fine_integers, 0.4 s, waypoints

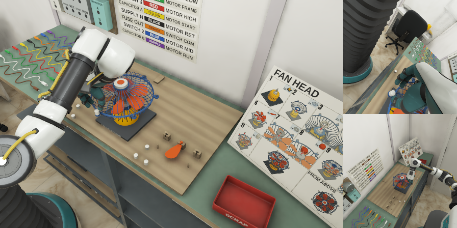R 384 -377 178, 0 1 -100, -6 100 1, 25, tips 15 27 124, 24 67 126, 7 67 125, -10 40 66, -21 39 60. Base. Camera 18 -861 731, 60 35 -72, 52 -85 1
38391,-37709,17785,-867,31379,99,2523,1504,2667,12428,2369,6652,12574,667,6729,12511,-1010,3996,6597,-2145,3858,5975,0,0,0

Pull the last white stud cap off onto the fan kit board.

38342,-37829,17705,-924,31377,66,2533,1518,2675,12429,2371,6733,12491,669,6732,12512,-1022,4110,6485,-2096,3869,5944,-4,49,2
